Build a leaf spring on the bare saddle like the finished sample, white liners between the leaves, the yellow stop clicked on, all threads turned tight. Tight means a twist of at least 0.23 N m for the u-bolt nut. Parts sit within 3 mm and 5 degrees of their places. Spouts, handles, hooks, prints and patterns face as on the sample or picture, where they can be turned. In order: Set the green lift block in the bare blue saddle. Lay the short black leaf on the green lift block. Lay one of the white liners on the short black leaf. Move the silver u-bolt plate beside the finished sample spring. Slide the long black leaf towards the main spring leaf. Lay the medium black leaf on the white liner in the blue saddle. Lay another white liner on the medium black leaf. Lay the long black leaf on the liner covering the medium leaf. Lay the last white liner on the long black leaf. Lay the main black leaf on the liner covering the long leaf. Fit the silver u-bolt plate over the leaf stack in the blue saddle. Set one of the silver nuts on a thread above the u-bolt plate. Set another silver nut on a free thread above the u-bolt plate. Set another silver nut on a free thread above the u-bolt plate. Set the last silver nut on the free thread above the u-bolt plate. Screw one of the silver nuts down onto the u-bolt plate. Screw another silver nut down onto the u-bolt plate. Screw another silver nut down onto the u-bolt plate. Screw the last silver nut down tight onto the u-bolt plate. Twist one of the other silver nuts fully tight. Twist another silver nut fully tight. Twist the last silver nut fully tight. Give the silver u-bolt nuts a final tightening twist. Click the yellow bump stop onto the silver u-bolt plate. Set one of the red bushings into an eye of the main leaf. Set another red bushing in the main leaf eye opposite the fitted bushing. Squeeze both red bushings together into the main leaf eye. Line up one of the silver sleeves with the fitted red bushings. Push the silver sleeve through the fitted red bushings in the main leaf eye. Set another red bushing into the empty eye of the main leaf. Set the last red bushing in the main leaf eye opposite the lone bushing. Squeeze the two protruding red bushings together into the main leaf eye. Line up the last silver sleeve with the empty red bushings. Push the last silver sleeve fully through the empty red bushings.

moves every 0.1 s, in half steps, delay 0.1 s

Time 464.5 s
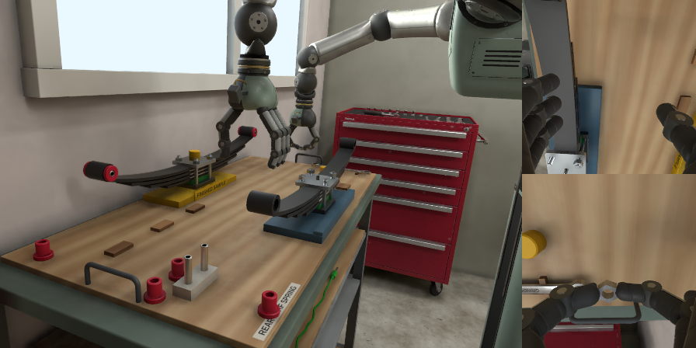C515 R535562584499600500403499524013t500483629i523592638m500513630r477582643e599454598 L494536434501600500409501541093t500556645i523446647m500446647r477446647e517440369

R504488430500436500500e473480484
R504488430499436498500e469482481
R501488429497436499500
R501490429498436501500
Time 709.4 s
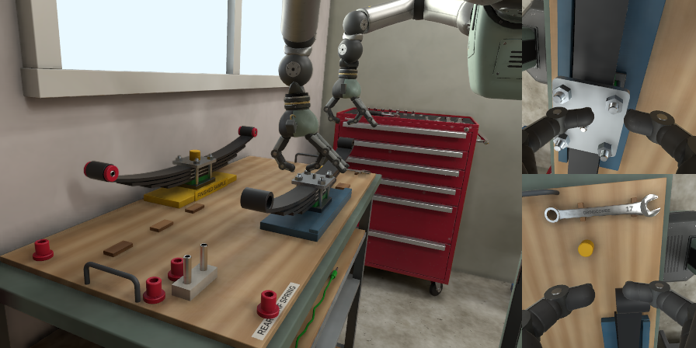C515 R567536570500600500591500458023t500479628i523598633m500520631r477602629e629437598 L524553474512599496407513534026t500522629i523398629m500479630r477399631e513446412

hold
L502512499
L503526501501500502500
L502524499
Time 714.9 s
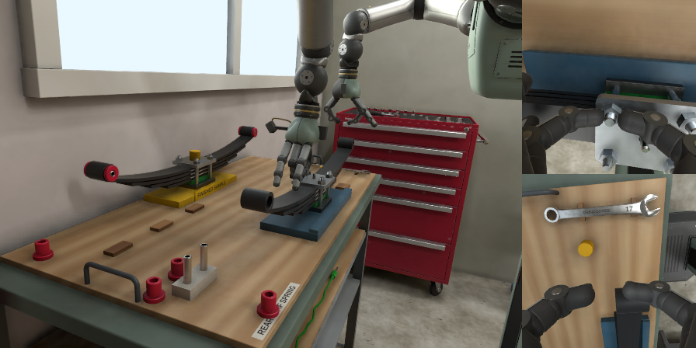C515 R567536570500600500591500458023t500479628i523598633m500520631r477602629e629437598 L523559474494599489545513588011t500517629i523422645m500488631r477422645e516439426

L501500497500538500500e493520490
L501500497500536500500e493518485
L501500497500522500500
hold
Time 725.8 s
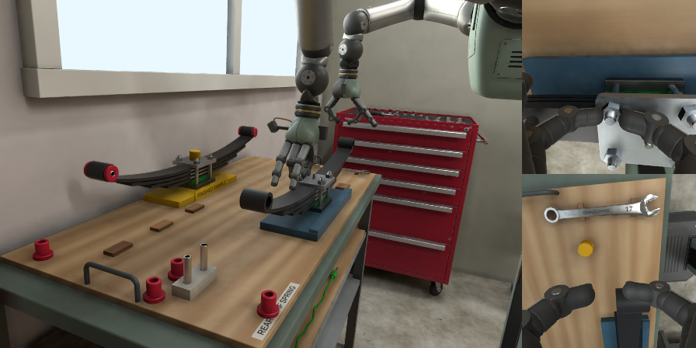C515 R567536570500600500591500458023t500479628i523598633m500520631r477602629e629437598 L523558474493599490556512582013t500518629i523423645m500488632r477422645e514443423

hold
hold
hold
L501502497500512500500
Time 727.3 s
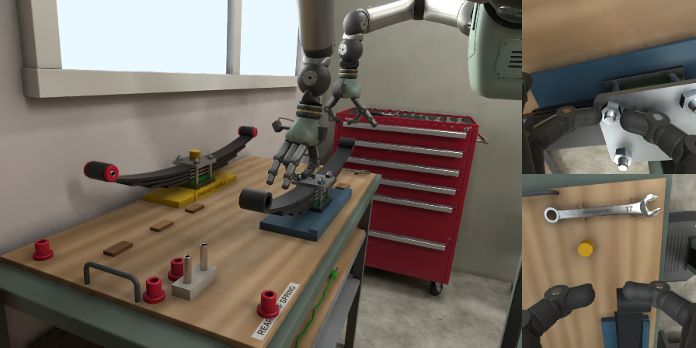C515 R567536570500600500591500458023t500479628i523598633m500520631r477602629e629437598 L523559474492599491567512573015t500519629i523423645m500486632r477422645e514442423

L499500498t500507500i500492496m500492499r500492496
Lt500508500i500486492m500491498r500486493
Li500486492m500495499r500486492
Lt500505501i500487491r500487491
Li500489492m500501500r500488491
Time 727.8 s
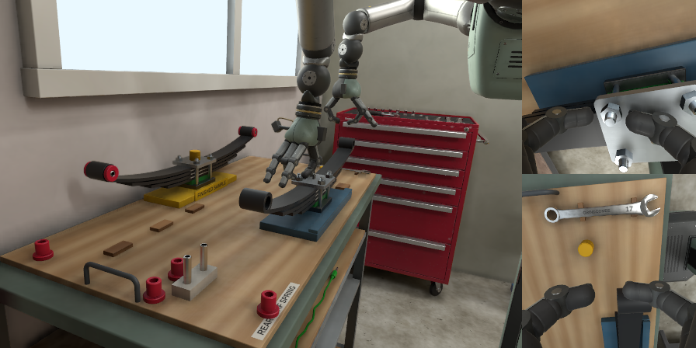C515 R567536570500600500591500458023t500479628i523598633m500520631r477602629e629437598 L523559474492599491567512573029t500525628i523410638m500478631r477409638e514442423

L501500497500496500500i500491493
L501500497500474500500i500494495
L501500497501448502500t500501502i500496497r500498498
L501500497501436502500t500500502
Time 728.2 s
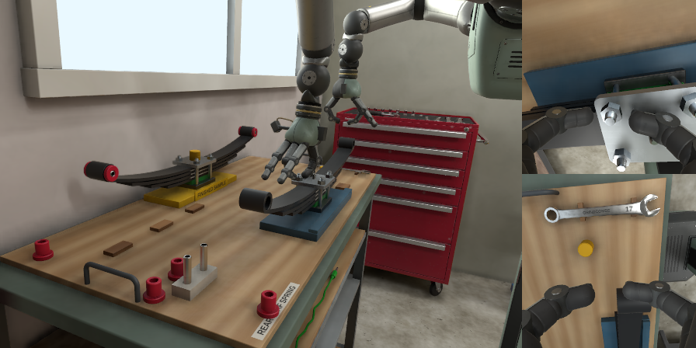C515 R567536570500600500591500458023t500479628i523598633m500520631r477602629e629437598 L523559474493599490557512581030t500527628i523400631m500479631r477398630e514444423

L504502498500436500500t500499502e498516505
L503502497500436500500
L501502497500436500500t500499502
L501502497500436500500t500499501
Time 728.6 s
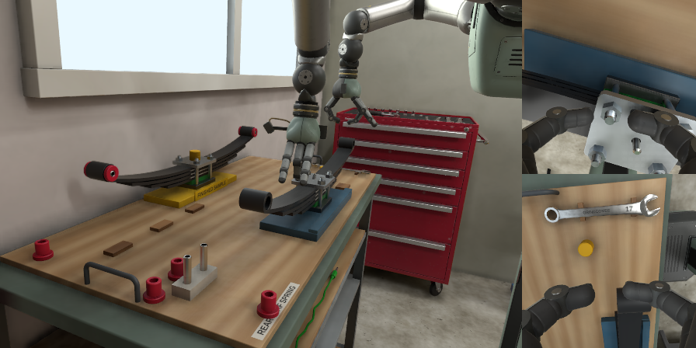C515 R567536570500600500591500458023t500479628i523598633m500520631r477602629e628437598 L524558474498599488513512599029t500525629i523398629m500479631r477398629e513447421

L500502496498434501500
L502502495500434500500
L501502497500440500500
L501502497500462500500
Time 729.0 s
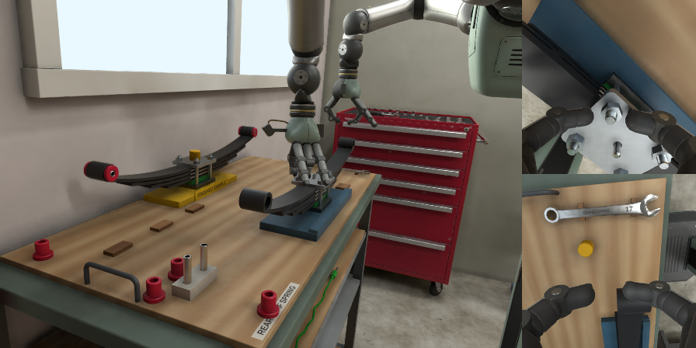C515 R567536570500600500591500458023t500479628i523598633m500520631r477602629e629437598 L524558474504599489465512593027t500524629i523398629m500479631r477398629e513451418

hold
hold
hold
L502502495497486499500
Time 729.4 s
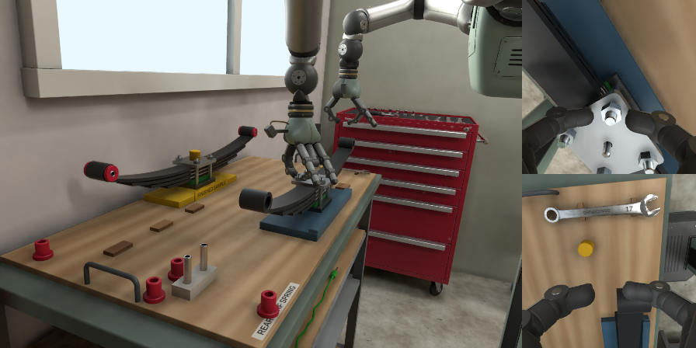C515 R567536570500600500591500458023t500479628i523598633m500520631r477602629e629437598 L524558474505599490455512589027t500523629i523398629m500479631r477398629e512451417

L502502495497472499500
L502502495500472500500e500504496
L502502495500476500500
hold
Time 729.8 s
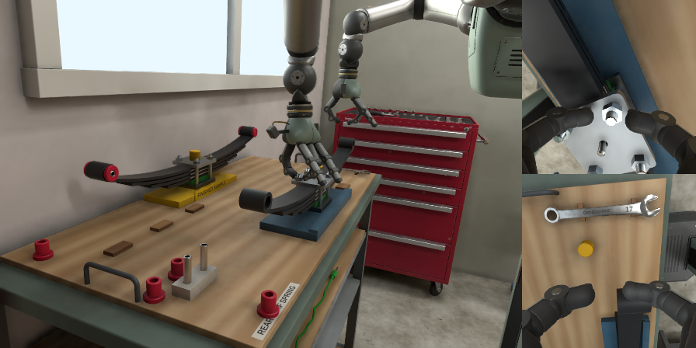C515 R567536570500600500591500458023t500479628i523598633m500520631r477602629e629437598 L524558474507599490441512580027t500523629i523398629m500479631r477398629e512452416

hold
L501502497500498500500t500502501
Lt500498500m500504500
Lt500496500m500505500
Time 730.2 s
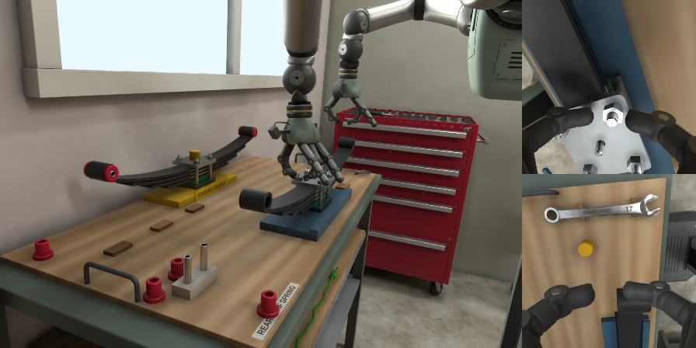C515 R567536570500600500591500458023t500479628i523598633m500520631r477602629e629437598 L524558474508599490437512577027t500523629i523398629m500479631r477398629e512452416

Lt500496500m500505500
Lt500496500m500505500
Lt500497500m500505500
Lt500497500m500505500
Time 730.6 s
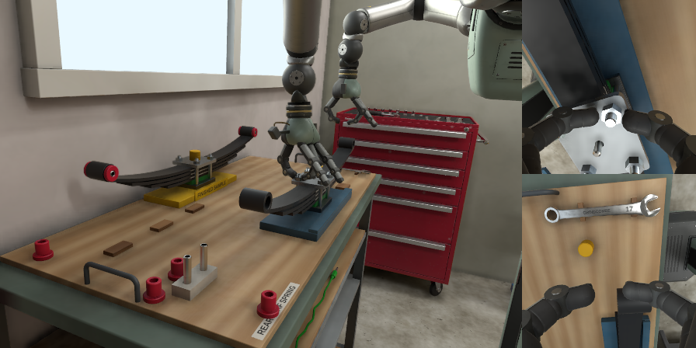C515 R567536570500600500591500458023t500479628i523598633m500520631r477602629e629437598 L523559474508599490437512577017t500520629i523398629m500485631r477398629e512452416

Lt500497501m500505500
Lt500498499m500506497
Lt500490494i500504503m500518488r500505504
Lt500482488i500506505m500527477r500506505
L503502497499506498500t500480486i500506505m500529475r500506505
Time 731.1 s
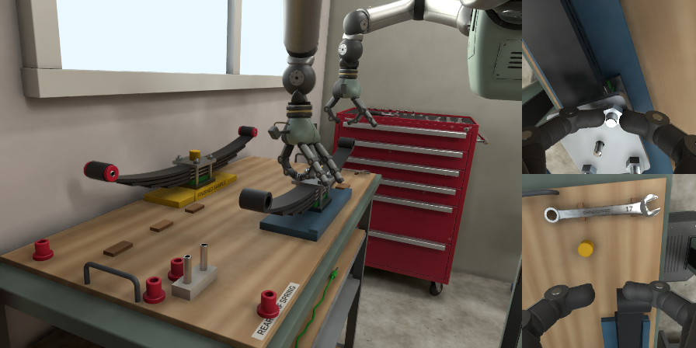C515 R567536570500600500591500458023t500479628i523598633m500520631r477602629e629437598 L524559474508599490437512577012t500518628i523401632m500489630r477401632e512452416

L503500497499518498500t500478485i500506505m500531474r500506505
L503500497500526500500i500506505r500506505
L503502497500530500500i500507505r500507505
L502502495500530500500i500507504m500532473r500507504
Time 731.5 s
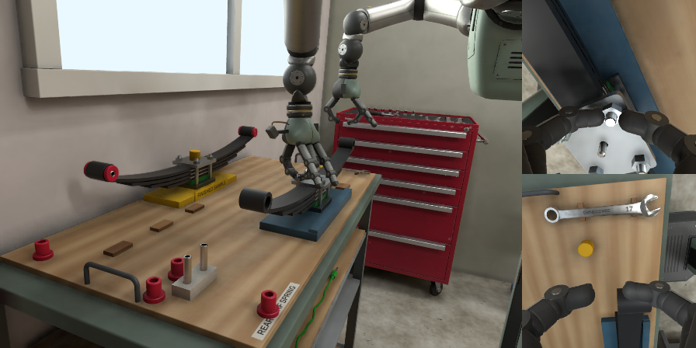C515 R567536570500600500591500458023t500479628i523598633m500520631r477602629e629437598 L524558474506599489450512586012t500518629i523408638m500488631r477408638e513451417

L502502495500530500500i500504503r500506504
L500502496497524499500i500505503m500532472r500507504
L500502496497514499500i500505503r500507504
L499504494500506500500i500502501m500533471r500504502
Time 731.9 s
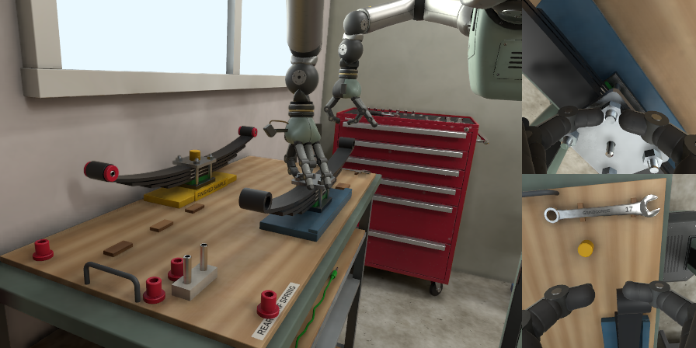C515 R567536570500600500591500458023t500479628i523598633m500520631r477602629e629437598 L524558474505599488463513592013t500518629i523414642m500488631r477416643e513450419

Li500502501r500503501
Li500502501r500503501
Lt500488493i500501501m500520488r500501500
Lt500499500i500499500m500501500r500498499
Lt500501500m500500501
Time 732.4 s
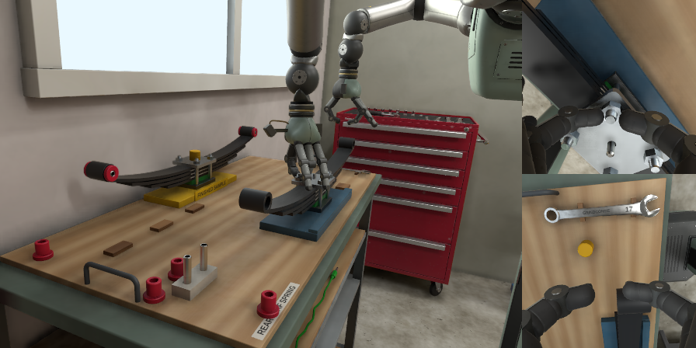C515 R567536570500600500591500458023t500479628i523598633m500520631r477602629e629437598 L524558474505599488463513592013t500518629i523415643m500488632r477419644e513450419

Lm500499500
Lt500501500i500499499m500499500
Lt500502500i500498499m500498500
Lt500506501i500497498m500494500r500499500
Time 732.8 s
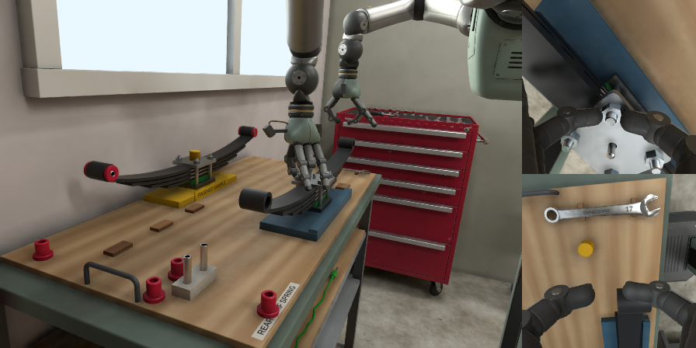C515 R567536570500600500591500458023t500479628i523598633m500520631r477602629e629437598 L524559474505599488464513592015t500519628i523415643m500487632r477418643e513450419

Lt500508501i500488491m500490499r500490494
Li500490493m500493499r500487491
Li500485488m500497499r500487491
Lt500505502r500489492
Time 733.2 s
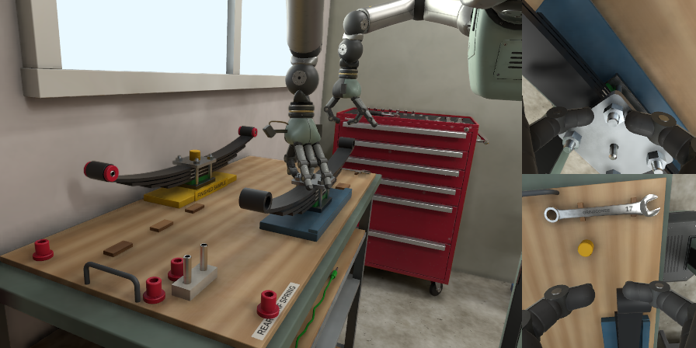C515 R567536570500600500591500458023t500479628i523598633m500520631r477602629e629437598 L524559473505599488464513593028t500524628i523408638m500479631r477406636e513450419

Lm500501500
L502484499i500494495r500495496
L502456499500496500500t500503503i500494495
L505448497501480502500t500499501r500498498e503468492
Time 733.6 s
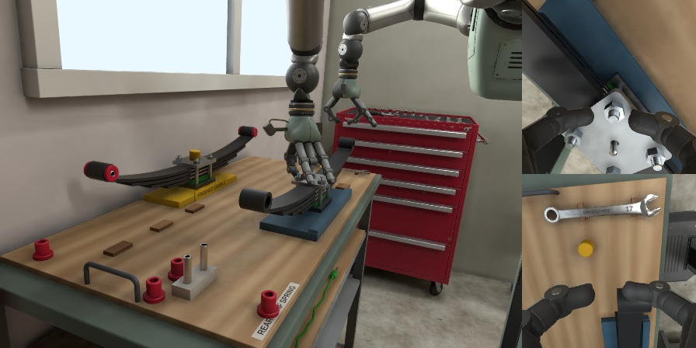C515 R566536570500600500591500458023t500479628i523598633m500520631r477602629e629437598 L524555474505599488463513592030t500527629i523402633m500479631r477399630e513448418

L512466492501456502500t500496500e504468494
L517488490501438502500t500495499i500498498e501486488
L519500489502428504500e498510481
L520504491503424505500i500499499e496518471
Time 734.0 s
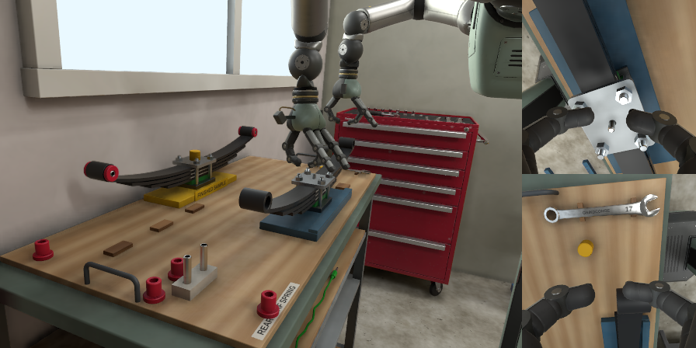C515 R567536570500600500591500458023t500479628i523598633m500520631r477602629e629437598 L527550472507599491428511568026t500523629i523399631m500480631r477398629e513445414

L522504490502424504500i500497498e496520471
L522504490502424504500e496522471
L522504490502424504500i500499498e496520473
L521506488502424504500e497520475
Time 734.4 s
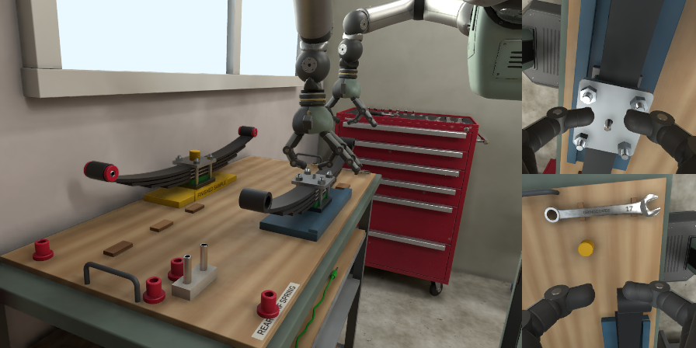C515 R567536570500600500591500458023t500479628i523598633m500520631r477602629e629437598 L531552470507600497402508517025t500522629i523398629m500480631r477398629e512449408

L522506490502424504500e498520477
L520504491502428504500i500500501e500516485
L518504492502436504500i500499500
L515502493502450504500
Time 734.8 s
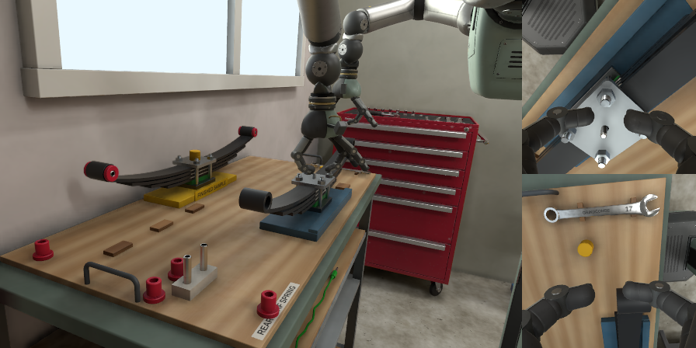C515 R566536570500600500591500458023t500479628i523598633m500520631r477602629e629436598 L535553469505600501407505464025t500522629i523397629m500480631r477398629e512452404

L510502493501468502500
L505500496500484500500
L504500498500494500500
hold
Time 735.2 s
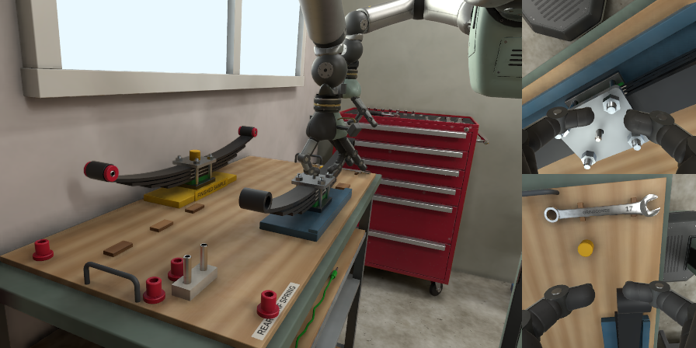C515 R567536570500600500591500458023t500479628i523598633m500520631r477602629e629437598 L537553468504600502414505450025t500522629i523399630m500480631r477398629e512454403

hold
L501498497
L501498497500508500500
L501500497500520500500
L501502497500536500500
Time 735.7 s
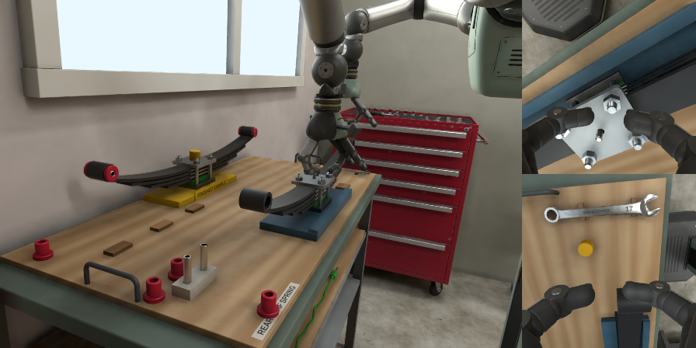C515 R567536570500600500591500458023t500479628i523598633m500520631r477602629e629437598 L537553468504600502411505454025t500522629i523399630m500480631r477398629e512454403

L501504497500552500500
L502504499500564500500e499488512
L502504499500570500500
L500508500500568500500
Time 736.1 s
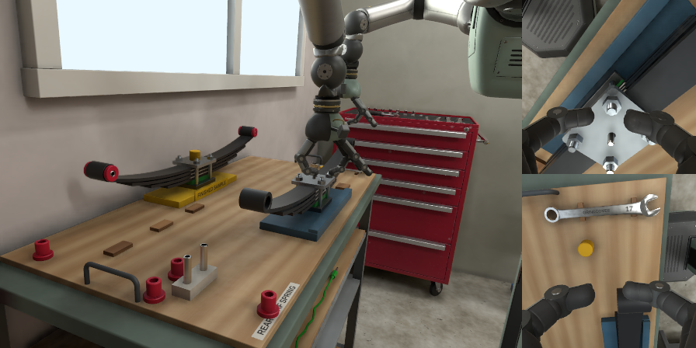C515 R567536570500600500591500458023t500479628i523598633m500520631r477602629e629437598 L537554468505600500400505494025t500522629i523399630m500480631r477398629e512452405

L499512498500558500500
L501516497500538500500
L501516497500518500500
L501512497t500497500m500504500
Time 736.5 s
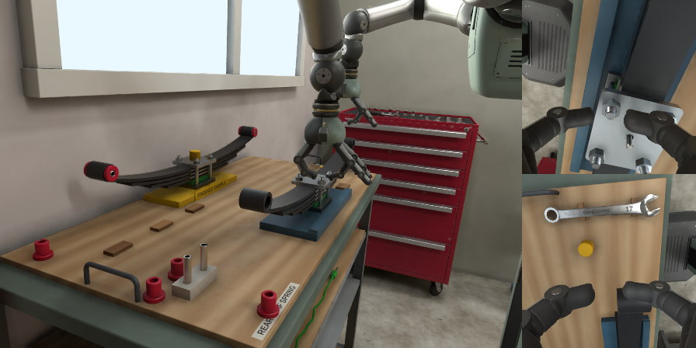C515 R567536570500600500591500458023t500479628i523598633m500520631r477602629e629437598 L536557468505600498405505530025t500522629i523399630m500480631r477398629e512453408

L503506497t500495500m500505500
Lm500505500
Lt500496500m500505500
Lt500502500m500505500
